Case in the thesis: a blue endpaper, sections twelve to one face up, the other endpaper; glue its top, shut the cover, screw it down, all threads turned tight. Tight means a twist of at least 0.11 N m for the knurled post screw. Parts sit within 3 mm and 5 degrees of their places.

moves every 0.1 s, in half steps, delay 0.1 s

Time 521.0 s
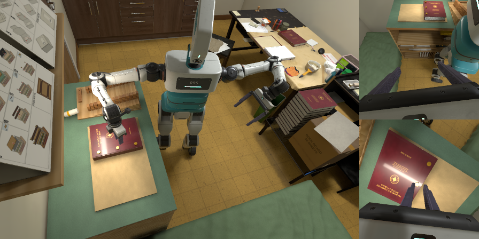C554 R439755391500600500570500429029e404704454 L613725429443580482457490590128e670688512

R551538516500414500500
R548540517501414499500
R545542517501414499500
R541544515500418500500
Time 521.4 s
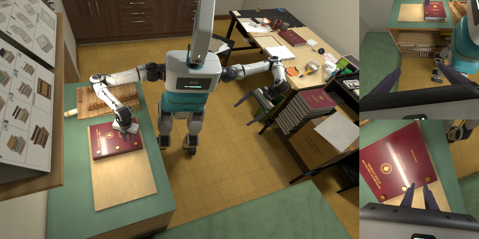C554 R450763394500600500599500487029e404706452 L613725429443580482457490590128e670688512

R534538511500432500500
R524528507500448500500
R513516504500472500500
R503506503500492500500
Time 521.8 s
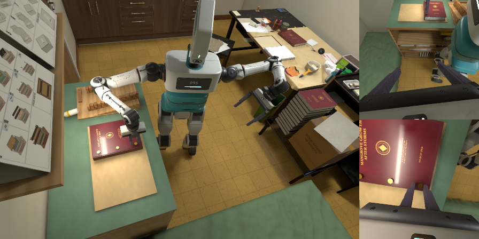C554 R458771397499600500592501538029e406709450 L613725429443580482457490590128e670688512

hold
hold
R500510500
R500520500500500500472
